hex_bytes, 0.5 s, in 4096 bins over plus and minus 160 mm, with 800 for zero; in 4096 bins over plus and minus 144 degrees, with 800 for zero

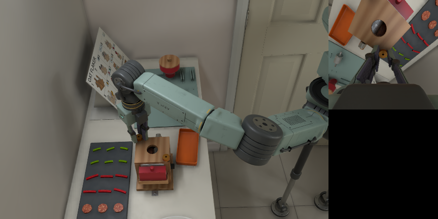R -125 818 665, -1 100 0, -79 -1 -61, 20. Camera 1728, -4 73 69, 100 5 0

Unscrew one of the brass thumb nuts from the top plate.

7FB8037FE80280046CFF8
